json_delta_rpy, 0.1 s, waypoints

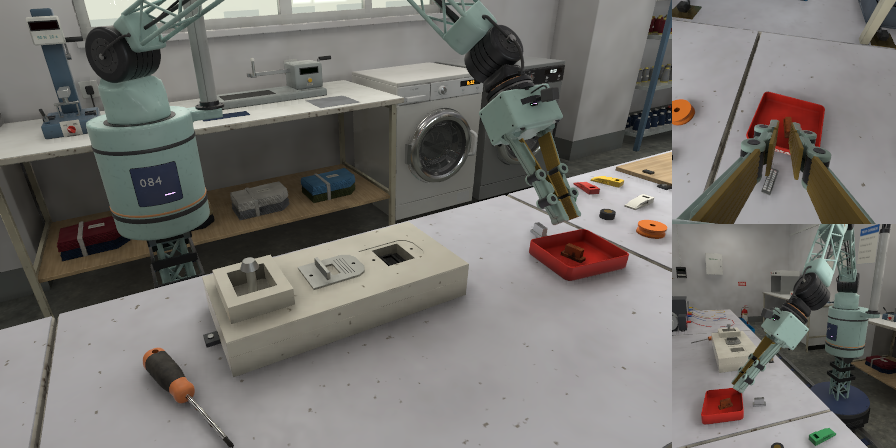R 932 669 83, 65 1 -76, -1 -100 -2, 18. Camera 1455 -29 461, -82 36 -45, 43 90 -5

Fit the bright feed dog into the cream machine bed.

{"arm": {"position": {"x": -23.5, "y": 8.4, "z": 0.2}, "rotation": {"roll": -0.6, "pitch": 0.0, "yaw": -5.9}}}
